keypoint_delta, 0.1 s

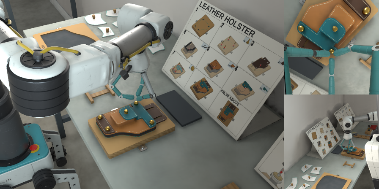R -18 660 741, 0 100 0, -62 0 78, 11, tips 0 -11 168, 11 6 167, -11 6 168. Base. Camera 704, 0 64 76, 100 0 0

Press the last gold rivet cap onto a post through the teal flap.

R500511499492500506502500493t500505500i496498500m504498500 B500500500
